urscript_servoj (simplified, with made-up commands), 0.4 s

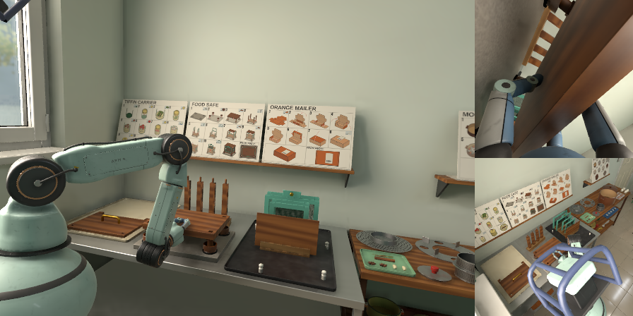R joints 38 69 125 -42 -110 -11, 460 -188 99, 100 2 6, -6 1 100, 12, tips 0 -27 146, 4 7 146, -5 6 146. Torso joints 307. Base. Camera -571 -663 533, 96 24 -14, 25 -97 5
servoj([0.6640, 1.2126, 2.1823, -0.7292, -1.9163, -0.1871])
rq_move(233)
set_thumb([0.000, -0.027, 0.146])
set_index([0.004, 0.007, 0.146])
set_middle([-0.005, 0.006, 0.146])
set_torso([0.307])
set_base([0.000, 0.000, 0.0000])

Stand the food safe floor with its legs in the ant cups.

servoj([0.6617, 1.1921, 2.2003, -0.7161, -1.8591, -0.1772])
rq_move(195)
set_thumb([0.000, 0.006, 0.128])
set_index([-0.030, -0.017, 0.109])
set_middle([0.029, -0.017, 0.110])
